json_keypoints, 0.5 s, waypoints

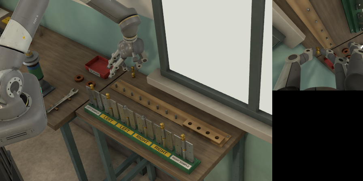R 559 321 139, -4 16 -99, -99 13 6, 8, tips 0 -15 174, 30 104 172, 0 16 177, -30 103 172. Camera 301 -1243 1365, 12 75 -65, 95 -28 -14
{"arm": {"points": [563.5, 302.0, 257.5, 572.8, 319.3, 138.3, 545.3, 322.8, 139.9], "thumb": [0.0, -15.4, 174.5], "index": [30.3, 103.6, 171.9], "middle": [0.0, 15.6, 177.2], "ring": [-30.3, 103.3, 172.4]}}

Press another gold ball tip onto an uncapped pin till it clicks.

{"arm": {"points": [523.8, 203.3, 307.0, 527.5, 220.8, 187.9, 507.7, 222.7, 189.2], "thumb": [0.0, 17.9, 154.6], "index": [30.3, 95.6, 175.9], "middle": [0.0, -36.5, 140.3], "ring": [-30.3, 94.3, 176.7]}}
